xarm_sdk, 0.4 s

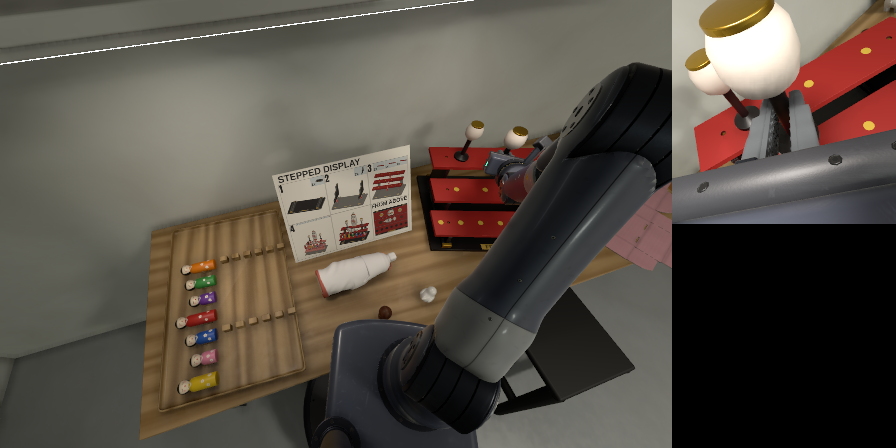R 633 -247 290, 89 -23 -38, -25 -97 0, 12. Base. Head 6 57. Camera 11 160 825, 54 6 -84, 10 -99 0
arm.set_servo_cartesian([633.0, -247.4, 289.5, -179.8, -67.5, -14.8])
arm.set_gripper_position(96)
base.move(0.0, 0.0, 0.0)
head.move(6.0, 57.0)

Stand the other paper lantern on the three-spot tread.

arm.set_servo_cartesian([686.8, -334.8, 280.9, -181.2, -67.9, -13.8])
arm.set_gripper_position(0)
